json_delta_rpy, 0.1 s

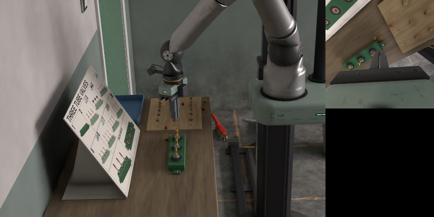R 174 -382 99, 0 0 -100, -88 47 0, 4. Base. Camera 1824 -294 893, -90 -7 -42, -5 100 -6

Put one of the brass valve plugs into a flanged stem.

{"arm": {"position": {"x": 23.1, "y": 0.8, "z": 0.4}, "rotation": {"roll": 0.0, "pitch": 0.0, "yaw": 2.2}, "grip": 0.00}}
